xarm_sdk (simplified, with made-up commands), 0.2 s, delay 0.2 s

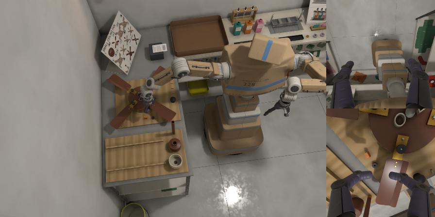R 110 -730 120, -1 0 -100, -79 61 1, 34, tips 0 -26 130, 0 25 131. L 282 92 152, 0 0 -100, 0 -100 0, 126, tips 0 75 146, 0 -74 147. Base. Camera 970 -629 1754, -46 -1 -89, 11 99 -7
right.set_servo_cartesian([110.4, -729.8, 119.6, 179.7, -0.3, -127.4])
right.set_gripper_position(232)
right.move_thumb(0.0, -25.7, 130.1)
right.move_index(0.0, 25.3, 130.6)
left.set_servo_cartesian([282.1, 91.9, 152.3, -179.9, 0.0, 0.0])
left.set_gripper_position(850)
left.move_thumb(0.0, 74.6, 146.0)
left.move_index(0.0, -74.1, 146.5)
base.move(0.0, 0.0, 0.0)

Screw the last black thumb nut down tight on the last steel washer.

right.set_servo_cartesian([129.7, -727.1, 110.5, 180.1, -0.1, -75.2])
right.set_gripper_position(235)
right.move_thumb(0.0, -25.6, 130.1)
right.move_index(0.0, 25.4, 130.5)
left.set_servo_cartesian([281.8, 91.8, 152.3, -180.0, 0.1, 0.0])
